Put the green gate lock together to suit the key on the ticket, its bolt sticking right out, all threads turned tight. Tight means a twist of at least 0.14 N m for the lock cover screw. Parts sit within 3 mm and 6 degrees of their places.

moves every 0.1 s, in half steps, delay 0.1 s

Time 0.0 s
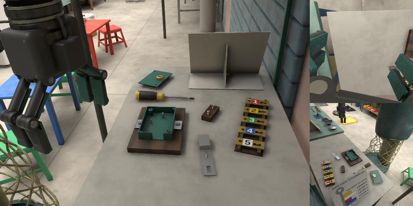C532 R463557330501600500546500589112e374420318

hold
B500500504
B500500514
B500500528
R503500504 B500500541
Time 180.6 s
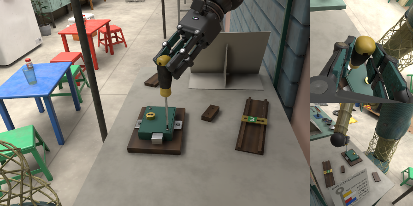C532 R504564393432555452440496580032e457464373

R504504493501550498500
R503504495499548497500e508506453
R501502494498548499500
R502502492500550500500
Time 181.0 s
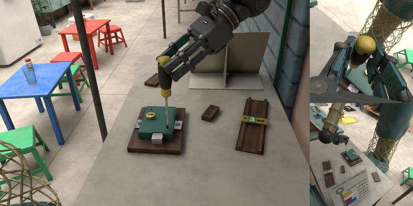C532 R505564392418555484478495597032e460467361

R502502492498548499500
R500502496498548499500
R500502496498548499500
R501500494498548499500
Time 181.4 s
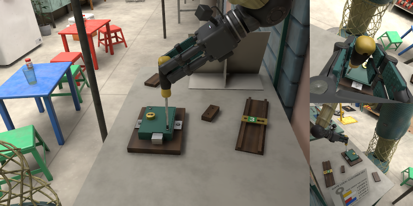C532 R505564390418555515515495599032e459465351

R500500491498548499500
R499500493497550501500
R498500495497546501500
R498500495499528502500
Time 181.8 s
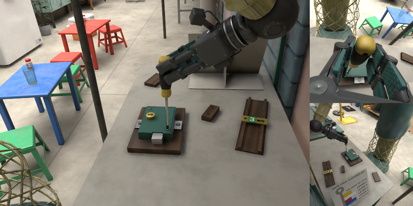C532 R505564389427555540545495589032e456461342

hold
hold
hold
R496500498498518499500
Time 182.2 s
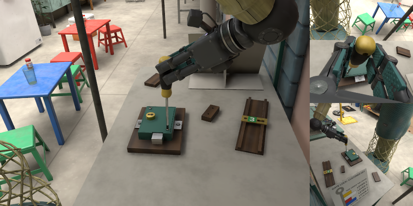C532 R505565389430555546552495585032e454459338

R496500496497534501500
R496500494499540502500
R496500494499542502500
R496500496499542502500
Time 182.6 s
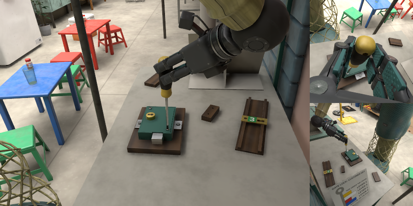C532 R504565388444555562571495570032e450455332

R496500496499542502500
R497500496499540502500
R497500496499540502500
R495500497499542502500
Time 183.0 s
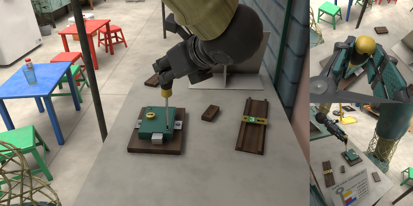C532 R503565387468555577591494541032e441447321

R495500497499540502500
R497500496498524504500
hold
R499500502
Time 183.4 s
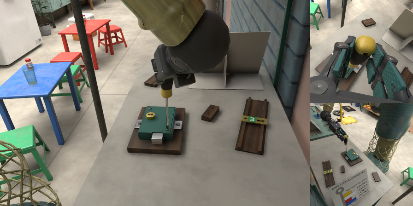C532 R503565386483555582597495523032e436444316

hold
R496500500500502500500
R496500500499518502500
R496500500499534502500
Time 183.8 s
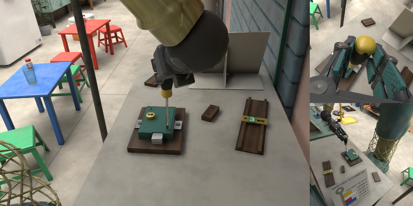C532 R502565386488555582598495518032e434443314

R494500499499540502500
R494500499501542503500
R496500500501542503500
R496500500501542503500
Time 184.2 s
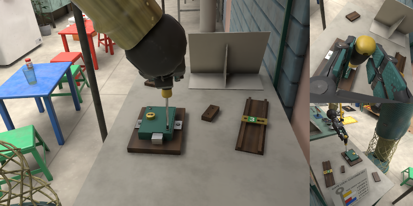C532 R501565387514555582599494488032e426440305

R494500499501542503500
R494500499501542503500e469528413
R496500500503534504500e478532427
R497500501503524504500e487530445
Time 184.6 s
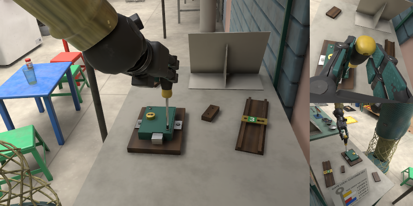C532 R500564387534556576593494463032e420443292

R496500503503520504500e493526456
R496500503501520503500e494510481
R497500501501516503500e496496503
R499500502501510503500e499494506
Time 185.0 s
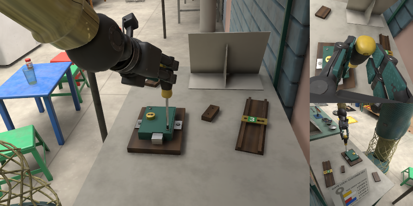C532 R499564387544555571587494451032e418447284

hold
hold
hold
R498500504504496502500e503514486
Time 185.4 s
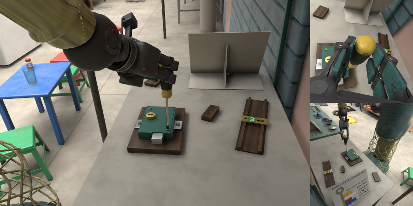C532 R499564387545556570586495449032e417447284

R501500503502488501500e502528470
R504500500502484501500
R504500497502486501500e505484525
R499494502500490500500
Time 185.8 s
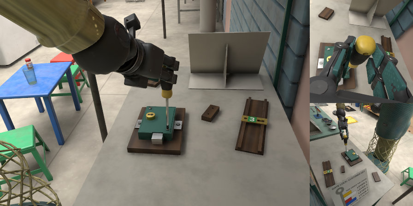C532 R500565386538554575590496457032e418448284

R500486504498494499500e496474527
R503480504500482500500e503458557
R504482500500464500500e515450590
R503490504498460499500e523466583
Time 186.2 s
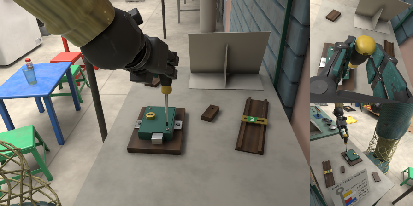C532 R500561386526555580596496471032e420440296

R499496506498464499500
R497500505500460500500
R499500506502454501500
R500502509500452500500
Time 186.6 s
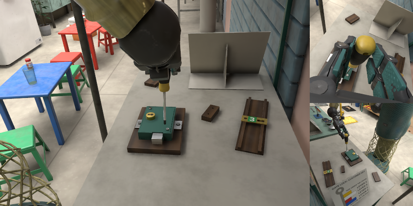C532 R500561387500555583600496502032e427439308

R498500508500450500500
R496500507502450501500
R497500505503450499500
R499500506501450498500
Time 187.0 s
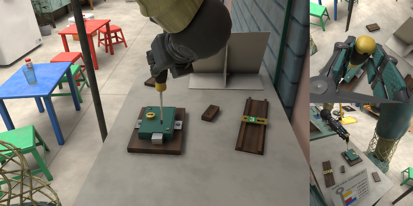C532 R500561389473555579594496535032e435443316

R498500508500450500500
R497500510500452500500e540530554
R498500508502450501500
R499500506502450501500
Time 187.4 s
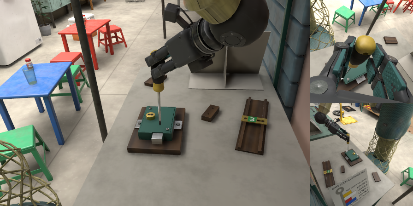C532 R500561390443555561571496571032e446451328

R499500506500452500500
R499500506500452500500
R499498506503450499500
R499500506503450499500
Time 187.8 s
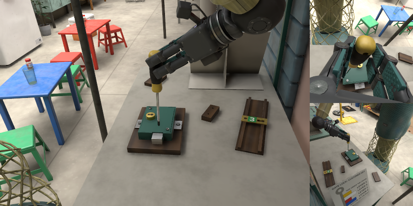C532 R500561391425555536540495592032e453457339

R497502505500450500500
R499500506500450500500
R499500506500450500500e509512572
R500500504500452500500
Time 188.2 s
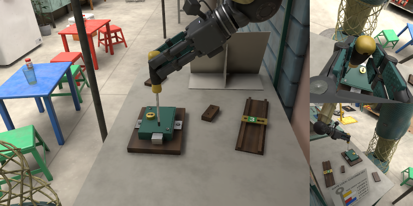C532 R500561391417555505502495600032e457461352

R499500506500452500500
R500500504500450500500
R501500503500450500500
R502500505500450500500
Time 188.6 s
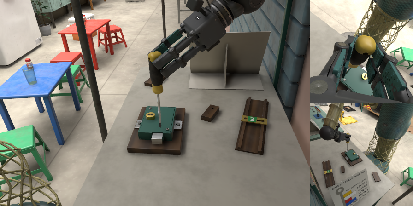C532 R500561392420555478470495595032e457462360

R502500505500450500500
R502500505501450498500
R502500505501450498500
R500500504500452500500
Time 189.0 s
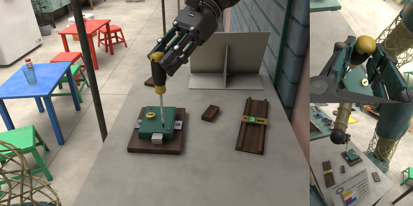C532 R501561393436555446433495574032e455461372

R502500505500452500500
R504498504500452500500
R503498504500456500500
R500500504500462500500e484480510
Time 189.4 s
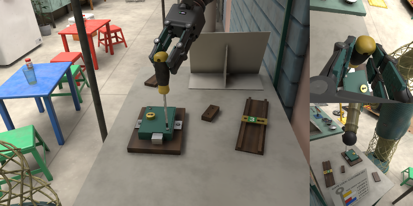C532 R502561394456555429413495549032e452457377

R501500503501472498500
R502500501502486501500
R500500500500496500500
hold
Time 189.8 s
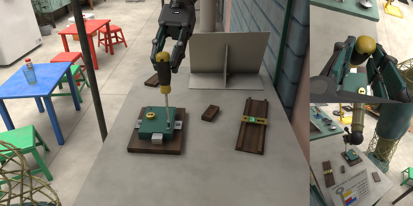C532 R502561394469555423406495533032e450454378

R499498502500500500500
hold
R500500500
R502504501503500504500
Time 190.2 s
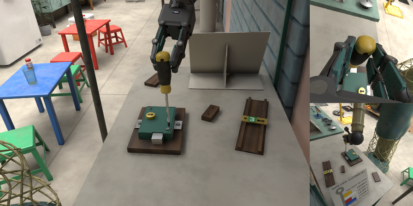C532 R502561395470555422406495533032e449454379

R503506504503500508500
R504508502502500505500
R502512501
R499512502
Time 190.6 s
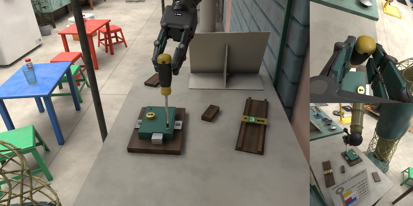C532 R503563395468556423406491533032e451456378

R497510501
R500508500
hold
hold
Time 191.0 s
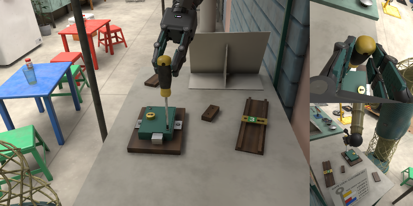C532 R503564395467555423406491534032e451457379

hold
R502508496502520501500
R504508496502540501500
R509506496502548501500e527532473
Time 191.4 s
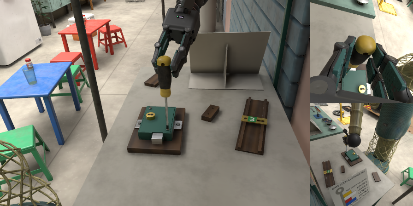C532 R503564395456555429412490547032e454460377

R506506496501548498500e526530470
R504504496499550497500
R504504496499552497500
R505504494499552497500
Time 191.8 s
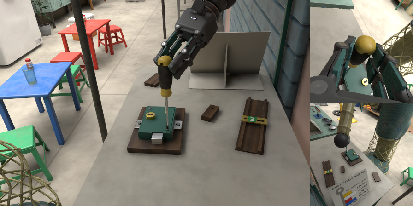C532 R505564394437555445430490571032e457464373

R504504493499552497500
R503504495500554500500
R503504495500554500500
R504504493500554500500e508504444
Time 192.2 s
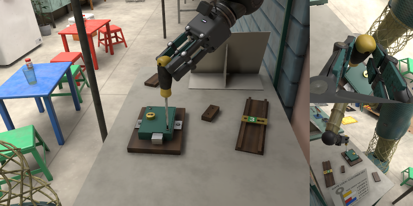C532 R506564393422555471460491591033e460468366

R502504492500552500500e504500442
R499504493502552501500e500496442
R498504495502548501500
R499504497502532501500
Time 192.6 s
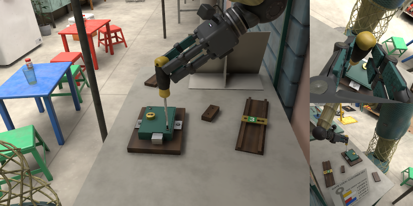C532 R506565391417556505500492600026e460467353

hold
hold
hold
R498502499501518498500
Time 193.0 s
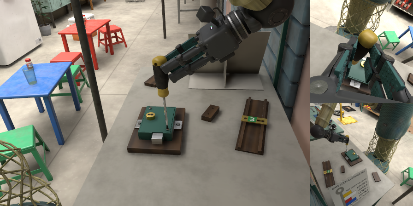C532 R506565391417555510506491599024e460467351

R498502495501534498500
R498502490500540500500
R499502493498542499500
R500502496498542499500
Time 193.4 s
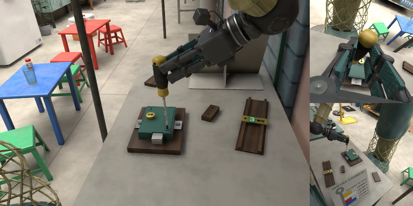C532 R506565390423555533533491594022e457463341

R498500495498542499500
R496500494500542500500
R496500494500542500500
R496498494500542500500
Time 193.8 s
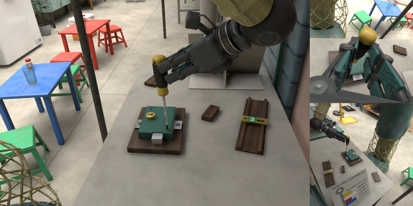C532 R505565389435555552558491581021e453459334

R497498496500538500500
R499498497500524500500
R500500500
hold
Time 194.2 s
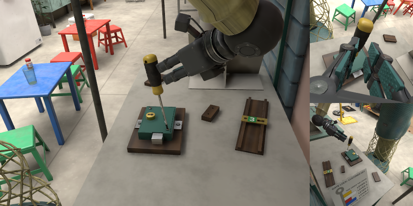C532 R505565388449555566575491566020e448454326

hold
hold
hold
hold
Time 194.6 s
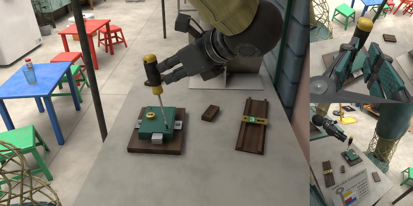C532 R505565388449555566575491566020e448454326

R500500500500500500532
hold
hold
hold
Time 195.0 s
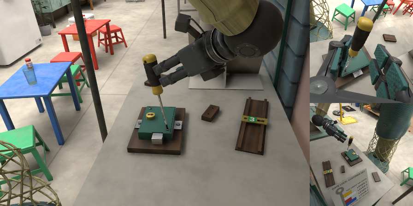C532 R505565388449555566575491566051e448454326

R498498504498500499500
R490492506491502496500
R482484509484504492500
R479478512480506490500
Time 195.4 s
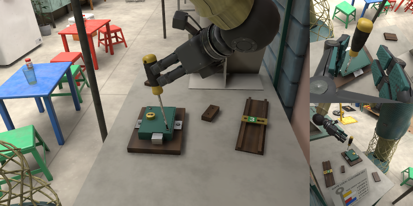C532 R503564389451561563575493565052e445449329

R478478513479506489500
R480480513479504489500
R480486513482504491500
R482500513488502496500
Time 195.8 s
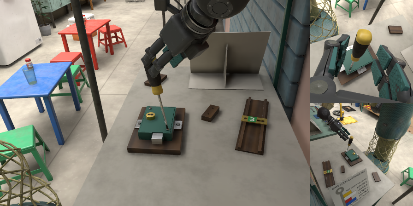C532 R499559392459573555578497563052e436437338

R486514515
R490520515500500500500
R490520515
R488518514
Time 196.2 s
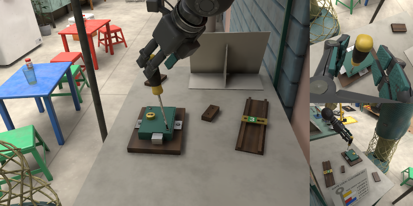C532 R496562394459574553578498563052e436437340

R489516513
R494510508
R497504501
hold
